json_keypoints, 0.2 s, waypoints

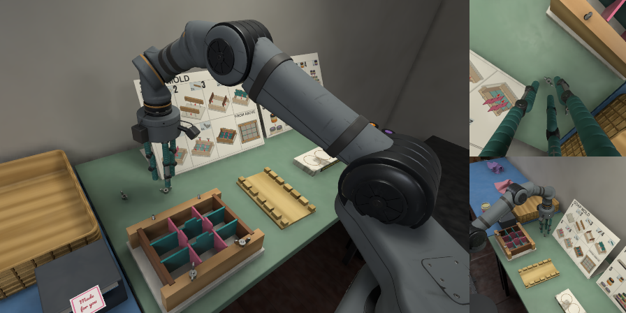R 667 -64 58, -1 0 -100, -94 35 1, 39. Base. Camera 163 255 539, 52 -64 -57, -74 -67 8
{"arm": {"points": [668.3, -64.2, 178.5, 694.7, -75.0, 58.2, 639.1, -53.9, 58.8]}, "base": [0.0, 0.0, 0.000]}

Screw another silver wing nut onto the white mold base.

{"arm": {"points": [666.8, -64.4, 165.3, 694.4, -75.3, 45.3, 638.8, -54.0, 45.3]}}
